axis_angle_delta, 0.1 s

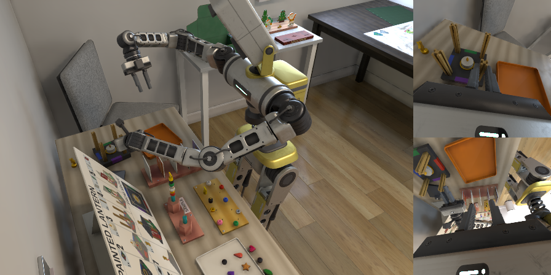R 370 -337 258, -8 56 -83, -99 -15 0, 32. L 521 -242 101, 14 -84 -53, -99 -16 -1, 14. Base. Camera 679 885 1003, -34 -69 -64, -89 45 -1

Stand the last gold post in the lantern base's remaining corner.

right position: 0.4 -0.2 -0.2; rotation: 0.61 0.79 0.03 0.3
left position: 0.0 0.0 -3.0; rotation: 0.95 0.31 0.03 3.3; gripper: 0.0
base: 0.0 0.0 0.0
